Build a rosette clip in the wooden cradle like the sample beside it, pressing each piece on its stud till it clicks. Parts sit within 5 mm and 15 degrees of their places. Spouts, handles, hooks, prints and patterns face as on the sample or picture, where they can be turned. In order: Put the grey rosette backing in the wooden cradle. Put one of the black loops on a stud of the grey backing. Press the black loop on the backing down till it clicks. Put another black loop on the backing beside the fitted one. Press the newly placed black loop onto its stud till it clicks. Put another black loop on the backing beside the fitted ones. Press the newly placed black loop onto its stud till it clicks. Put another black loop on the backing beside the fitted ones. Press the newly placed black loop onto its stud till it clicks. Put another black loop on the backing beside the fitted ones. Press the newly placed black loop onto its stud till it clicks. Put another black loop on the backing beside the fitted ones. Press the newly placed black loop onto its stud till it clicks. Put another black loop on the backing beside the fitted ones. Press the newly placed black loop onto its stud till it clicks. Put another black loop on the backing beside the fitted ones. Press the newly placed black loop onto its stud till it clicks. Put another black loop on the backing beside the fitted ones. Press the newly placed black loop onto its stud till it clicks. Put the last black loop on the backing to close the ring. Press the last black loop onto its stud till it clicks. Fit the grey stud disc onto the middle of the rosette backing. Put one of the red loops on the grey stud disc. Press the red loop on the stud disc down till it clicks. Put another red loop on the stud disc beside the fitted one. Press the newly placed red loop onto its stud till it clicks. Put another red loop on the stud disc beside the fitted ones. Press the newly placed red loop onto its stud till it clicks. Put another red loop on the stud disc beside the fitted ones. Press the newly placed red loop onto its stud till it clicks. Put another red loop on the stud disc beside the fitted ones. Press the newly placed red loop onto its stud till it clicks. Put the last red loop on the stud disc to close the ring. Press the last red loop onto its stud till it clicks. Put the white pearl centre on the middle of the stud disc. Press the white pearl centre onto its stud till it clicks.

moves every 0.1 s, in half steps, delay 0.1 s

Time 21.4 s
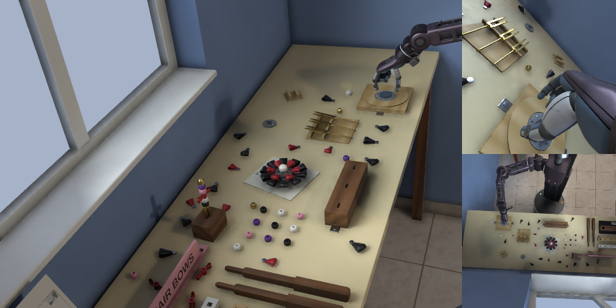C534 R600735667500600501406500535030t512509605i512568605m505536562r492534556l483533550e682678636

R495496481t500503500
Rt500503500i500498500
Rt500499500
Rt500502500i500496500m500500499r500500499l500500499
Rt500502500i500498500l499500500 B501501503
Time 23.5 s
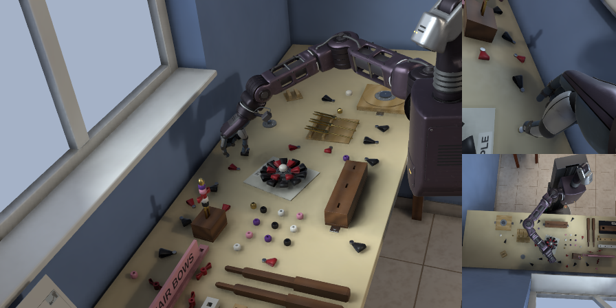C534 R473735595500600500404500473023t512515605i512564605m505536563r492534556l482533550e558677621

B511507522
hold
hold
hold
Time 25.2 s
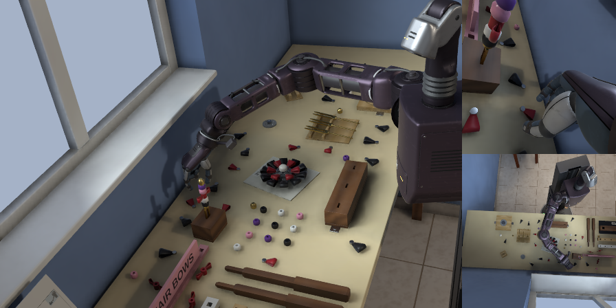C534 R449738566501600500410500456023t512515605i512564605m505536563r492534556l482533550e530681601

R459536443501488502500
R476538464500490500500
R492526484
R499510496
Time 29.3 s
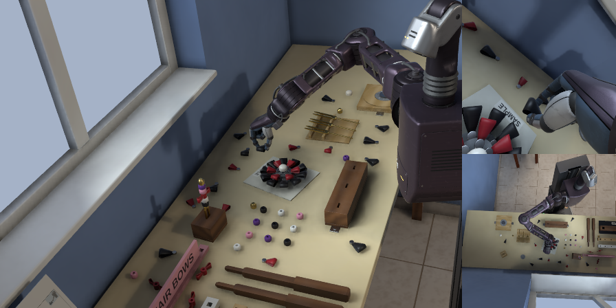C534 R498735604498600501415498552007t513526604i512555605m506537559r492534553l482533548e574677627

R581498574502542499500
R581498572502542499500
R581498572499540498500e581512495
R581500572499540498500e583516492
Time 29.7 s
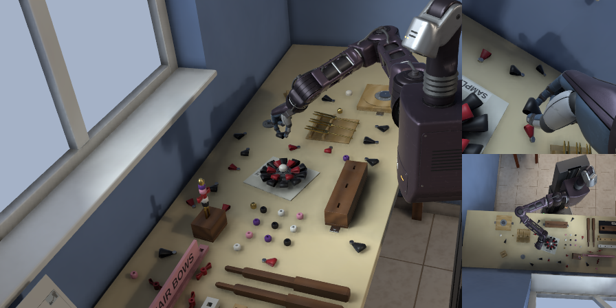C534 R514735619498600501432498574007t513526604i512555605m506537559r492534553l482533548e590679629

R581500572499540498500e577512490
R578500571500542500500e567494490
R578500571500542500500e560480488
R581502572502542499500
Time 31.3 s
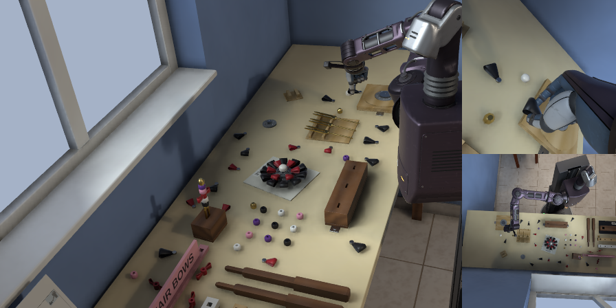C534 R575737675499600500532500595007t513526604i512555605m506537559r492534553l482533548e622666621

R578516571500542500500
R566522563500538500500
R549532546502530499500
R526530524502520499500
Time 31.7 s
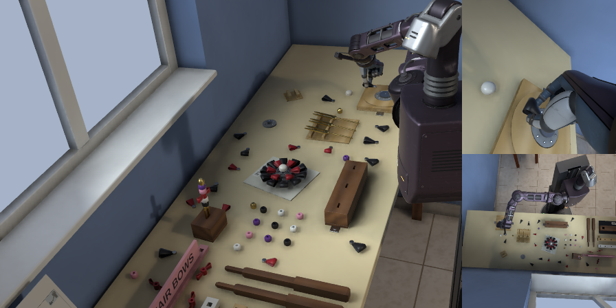C534 R590740689499600499556501583007t513526604i512555605m506537559r492534553l482533548e619668622

R512518508
R502504499500504500500
hold
hold
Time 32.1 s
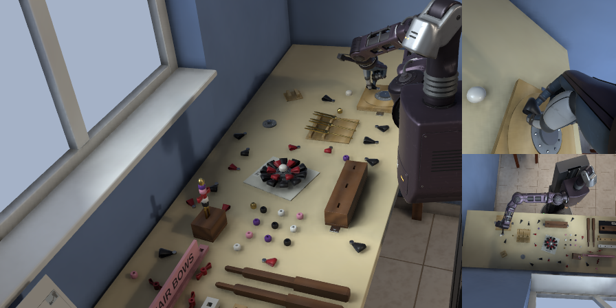C534 R594744692499600500564501577007t513526604i512555605m506537559r492534553l482533548e616670624

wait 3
R495498498
hold
hold
R499500498
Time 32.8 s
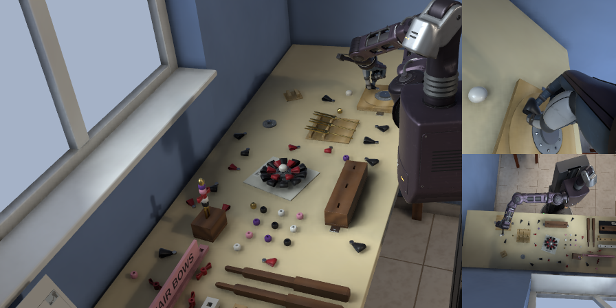C534 R593744692500600500564501577007t513526604i512555605m506537559r492534553l482533548e615671624

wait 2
R499506496
R500512496502502499500
R500516496
R499512498499502498500e494512502
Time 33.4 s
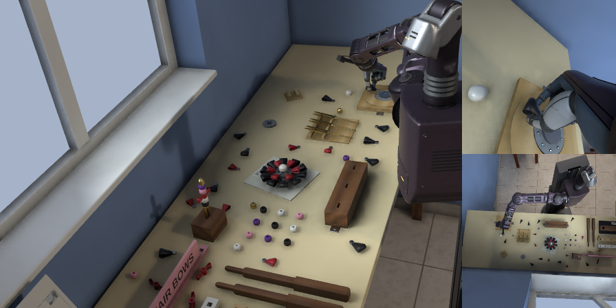C534 R593746692500600500564500577007t513526604i512555605m506537559r492534553l482533548e615671624

R499508498
R499504498
hold
hold
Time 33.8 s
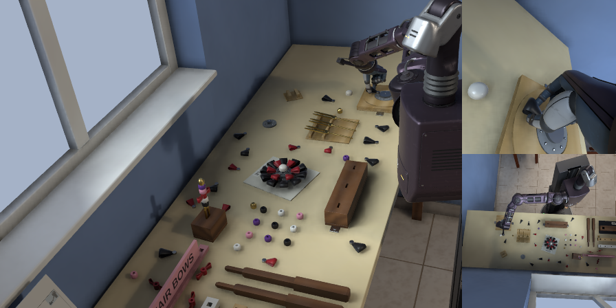C534 R594748692500600500565500576007t513526604i512555605m506537559r492534553l482533548e614672625

Rt500502500
Rt500501500i500499500
Rt500499500i500501500
Rt500497500i500504500
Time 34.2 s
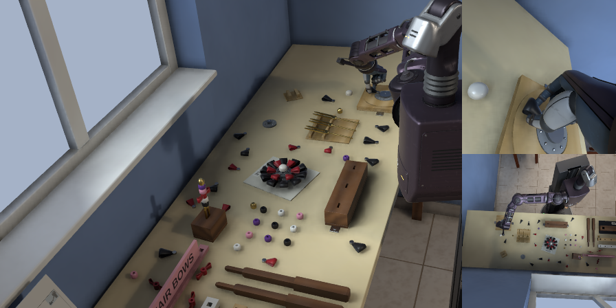C534 R594748692500600500565500576007t512526605i512555606m506536559r492534553l482533548e614672625

Rt500495500i500506500
Rt500493500m500500501r500500501l500500501
Rt500495500i500502500m500500502r500500502
hold
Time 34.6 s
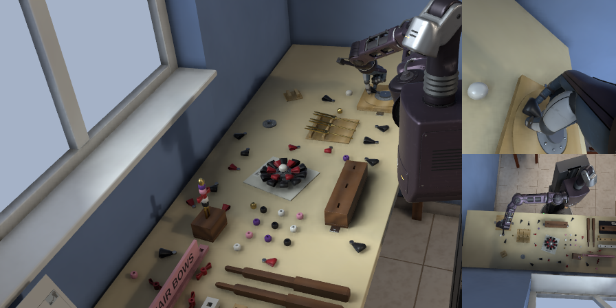C534 R594748692500600500565500576016t512520605i513561606m506536560r492534553l482533548e614672625

Rm500500502l501500501
Rr500500501
R499496498
R499484498
R498474494501500502500
R501470480492500507500
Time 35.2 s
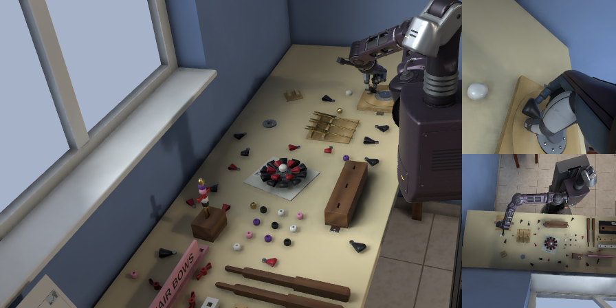C534 R594747692500600500565500576017t512519605i513560606m506536562r492533555l482533550e615672624

R506474466484500515500
R509486462479500519500
R508502469481500518500
R502516482487500511500
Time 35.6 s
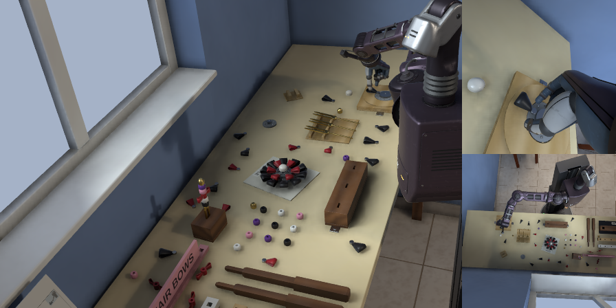C534 R595742687493599492564511576017t512519605i513560606m506536562r492533555l482533550e621670622

R499522492
R499524496
R499524498
R499524498
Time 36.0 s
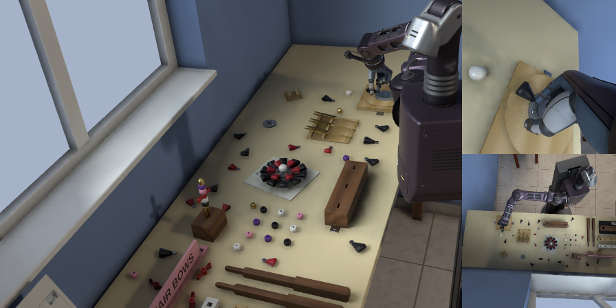C534 R595746685488598486564519575017t512519605i513560605m506536562r492533555l482533550e622671621

R497528499
Ri499504501
Ri499506502
Ri499508503
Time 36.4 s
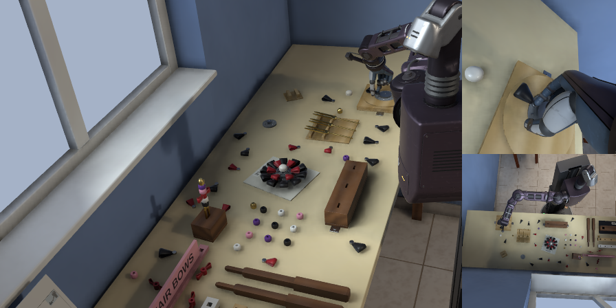C534 R596747686488599488564517575014t512519605i513555603m506536562r492533555l482533550e621672622

Ri499510503
Ri498511503
R492508495t500496500i498517503
R491484493i498519502
R483458489497498499500i499519502
R471434481502494495500i500514500
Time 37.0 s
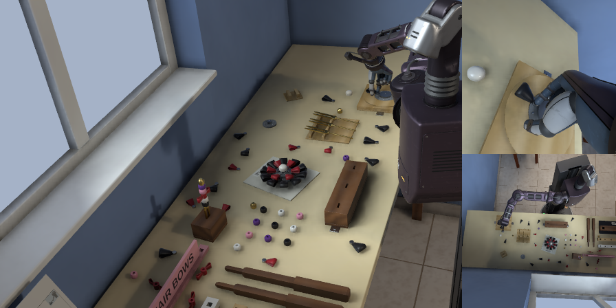C534 R595746685488598487564518575020t512516605i512562606m506536562r492533555l482533550e621671622

R449426468508490493500i501497500e500458494
R427436453512488491500i501491499e480444499
R409452446514488491500e460444507
R400462444514488491500i500495499e448446509
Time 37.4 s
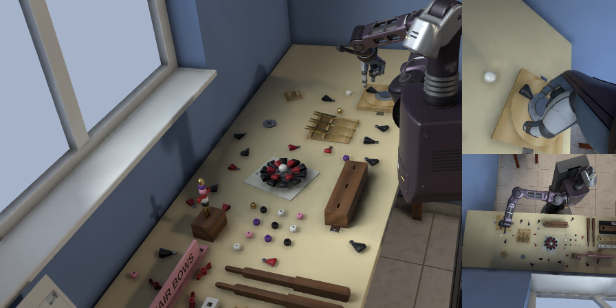C534 R589735682492599490561513578027t512515605i512572606m506536562r492533555l482533550e622663620

R408468449512488491500i500498500e446458510
R426472455510490492500e453468507
R453480471507494495500e470484505
R477490485e486494503
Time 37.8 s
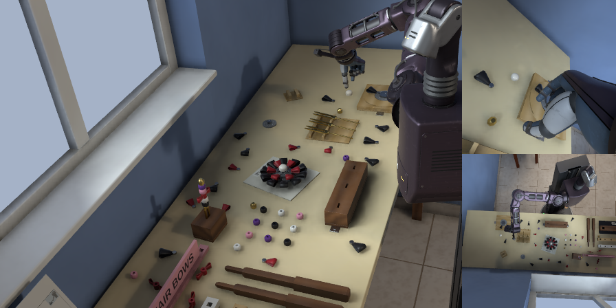C534 R570727671499600499554501584023t512515605i513564605m506536562r492533555l482533550e612654622

hold
hold
hold
hold
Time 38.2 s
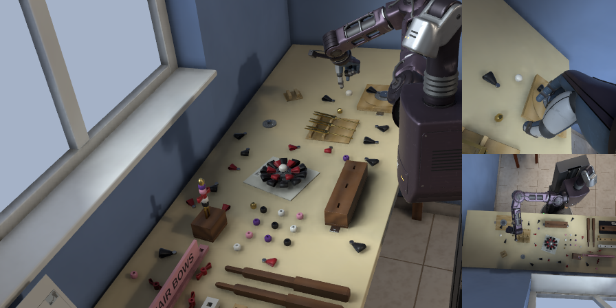C534 R567726669500600500553500585023t512515605i513564605m506536562r492533555l482533550e611653622

B502503501
B505510504
B509518508
B513525511
B517532513
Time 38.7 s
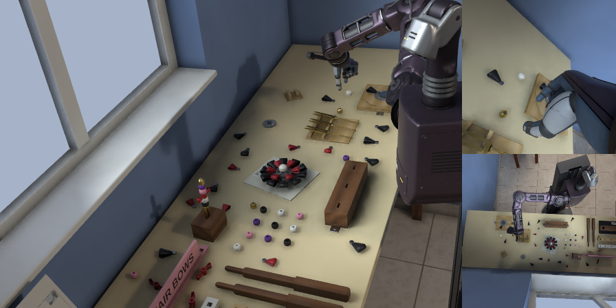C534 R565726668500600500553500585023t512515605i513564605m506536562r492533555l482533550e608653619

B521538516
B524544519
B526549521
B528554523
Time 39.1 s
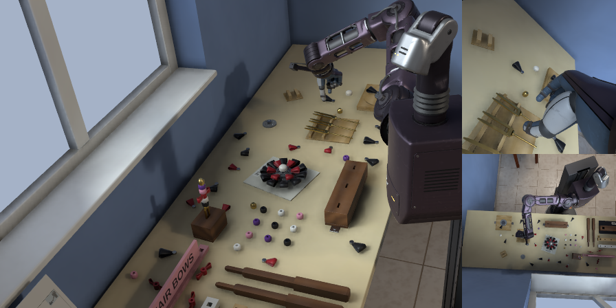C534 R550726652500600500549500587023t512515605i513564605m506536562r492533555l482533550e594653604

B531559525
B533563526
B534565527
B534566528
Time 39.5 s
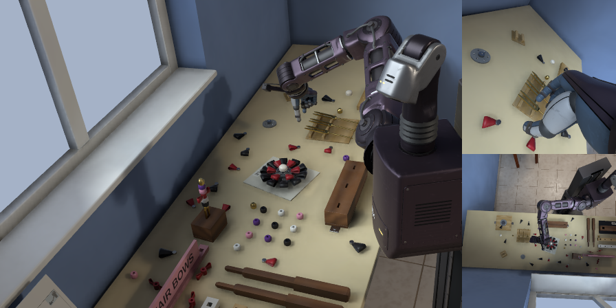C534 R525726622500600500543500591023t512515605i513564605m506536562r492533555l482533550e574653580

B534567529
B534567529
B534567528
B534565527
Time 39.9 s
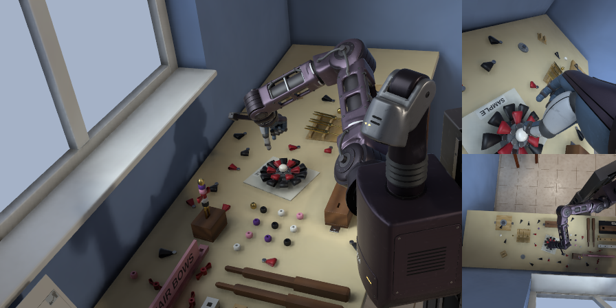C534 R500726589500600500535500594023t512515605i513564605m506536562r492533555l482533550e553653551

B532561526
B530558525
B528554523
B526550521
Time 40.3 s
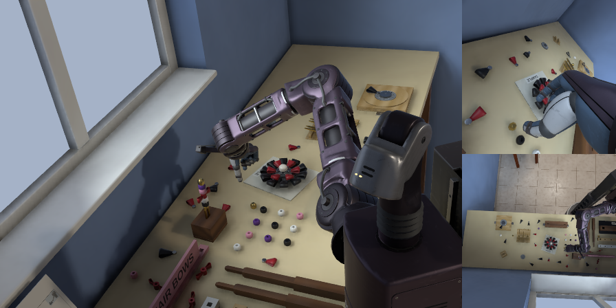C534 R480726556500600500528500596023t512515605i513564605m506536562r492533555l482533550e535654522

B523543519
B520538516
B517531513
B513524510
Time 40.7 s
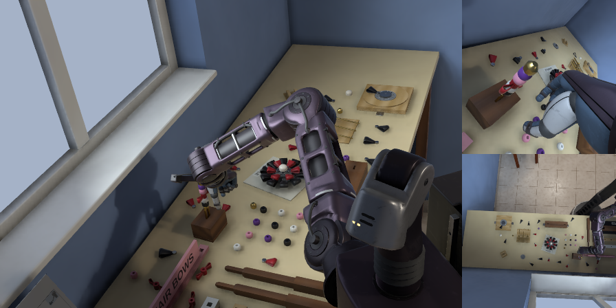C534 R467726530500600500522500597023t512515605i513564605m506536562r492533555l482533550e523654500

B509517507
B505509504
hold
hold
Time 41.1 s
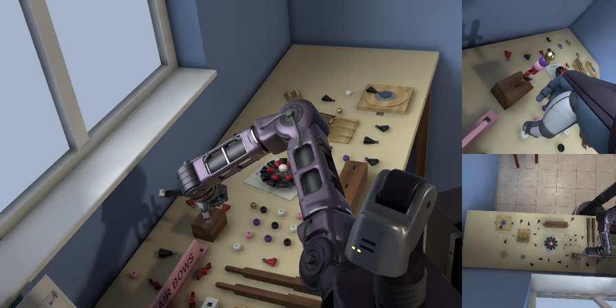C534 R462726520500600500520500598023t512515605i513564605m506536562r492533555l482533550e519654491

hold
hold
hold
hold
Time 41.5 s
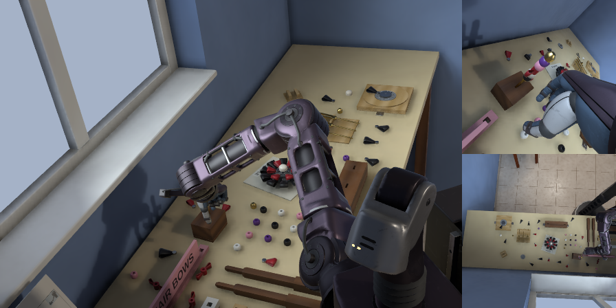C534 R462726521500600500520500598023t512515605i513564605m506536562r492533555l482533550e519653491

hold
R473512497500494500500e474506499
R445524495500488500500e448512498
R412538494500482500500e422528497
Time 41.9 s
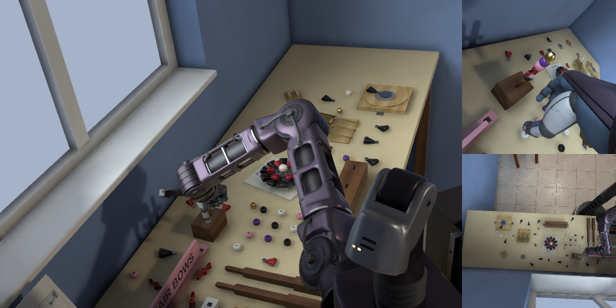C534 R461726520500600500519500598023t512515605i513564605m506536562r492533555l482533550e518654491

R395544494500478500500e418554499
R390554497500476500500
R398560496501476502500
R424564497501478502500
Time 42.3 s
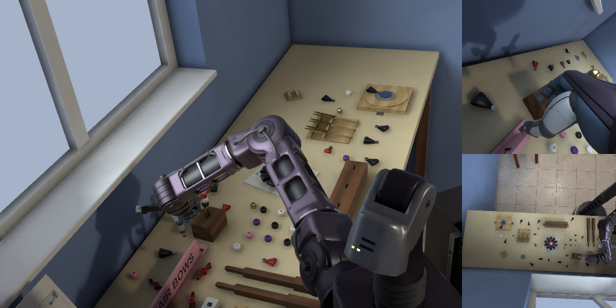C534 R442735520501600500506500600023t512515605i513564605m506536562r492533555l482533550e503663491

R456562495501482502500
R482540496
R495516498503496501500
hold
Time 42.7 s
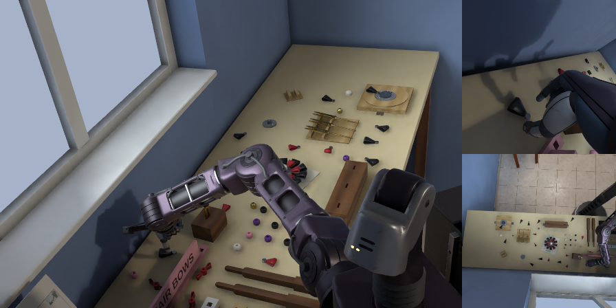C534 R431746519500600499494501600023t512515605i513564605m506536562r492533555l482533550e497677490

hold
hold
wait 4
R485510501503500501500t501505500i500495500
R475522503504500500500
